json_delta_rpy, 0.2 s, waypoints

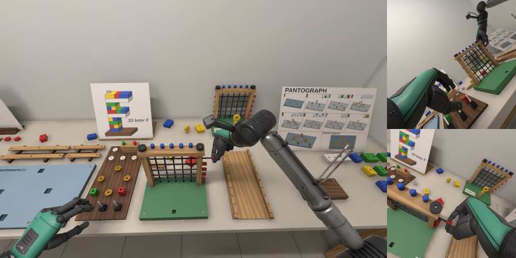R 480 -69 936, -13 27 -96, 99 4 -12, 2, tips 15 35 124, 16 58 126, 6 45 62, -10 43 56, -22 42 51. L 320 305 873, 67 -34 -66, -58 31 -75, 36, tips 19 -16 126, 21 -67 126, 4 -67 125, -9 -33 68, -20 -33 62. Base. Head 0 35. Camera 123 0 1354, 77 0 -64, 0 -100 0

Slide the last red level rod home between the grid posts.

{"right": {"position": {"x": 0.0, "y": 4.4, "z": 0.2}, "rotation": {"roll": -0.5, "pitch": 0.0, "yaw": -0.5}, "grip": 0.00, "thumb": {"thumb_x": 1.2, "thumb_y": 11.1, "thumb_z": -3.2}, "index": {"index_x": 1.8, "index_y": -11.8, "index_z": -3.9}, "middle": {"middle_x": 0.0, "middle_y": 0.1, "middle_z": 0.0}, "ring": {"ring_x": -0.1, "ring_y": 0.3, "ring_z": -0.4}, "little": {"little_x": 0.7, "little_y": -0.7, "little_z": 0.7}}, "left": {"position": {"x": -0.1, "y": 0.0, "z": 0.0}, "thumb": {"thumb_x": 0.1, "thumb_y": 0.1, "thumb_z": 0.0}, "index": {"index_x": 0.0, "index_y": 0.2, "index_z": 0.0}, "ring": {"ring_x": -0.4, "ring_y": 0.4, "ring_z": -0.8}, "little": {"little_x": 1.0, "little_y": -0.3, "little_z": 0.2}}, "base": {"forward": 0.1, "left": 0.0, "turn_left": 0.0}}
